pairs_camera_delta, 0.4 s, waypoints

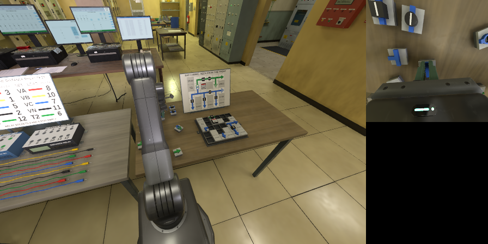R -156 -50 952, 0 73 69, 52 59 -62, 9. Base. Head -16 43. Camera 1469, 0 -73 -69

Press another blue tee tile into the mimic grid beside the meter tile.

position x=+37 y=-27 z=-40 rotation rx=-0.4 ry=-11.4 rz=-10.8 grip=-9 | base forward=+0 left=+0 turn_left=+0.0
